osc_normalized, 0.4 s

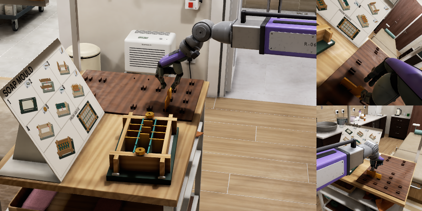R 647 -284 88, 0 0 -100, 95 -30 0, 17, tips 15 32 122, 23 64 123, 6 64 123, -8 31 78, -18 32 70. Base. Camera 880 1364 851, -11 -89 -45, -99 11 1

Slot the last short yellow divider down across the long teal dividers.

[-0.005, -0.001, -0.133, 0.000, 0.000, 0.000, 0.62, 0.000, 0.000, 0.000, 0.000, 0.000, 0.000, 0.000, 0.000, 0.000, 0.000, 0.000, 0.000, 0.000, 0.000, 0.000, 0.000, 0.000, 0.000]
